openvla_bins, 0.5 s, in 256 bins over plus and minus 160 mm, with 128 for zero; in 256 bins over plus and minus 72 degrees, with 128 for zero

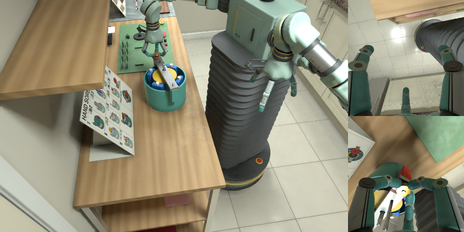R -89 -303 1243, 4 67 74, 91 -33 25, 19, tips 0 -18 131, 10 6 130, -13 17 130. L 323 -78 847, 3 66 75, -47 -65 59, 142, tips 0 82 147, 71 -41 147, -71 -41 147. Base. Camera 1780, -3 -66 -75

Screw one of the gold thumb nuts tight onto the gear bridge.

128 129 127 128 128 128 68 128 118 130 141 134 131 118 136 132 128 129 128 128 128 128 255 128 128 128 128 128 128 128 128 128 128 128 128
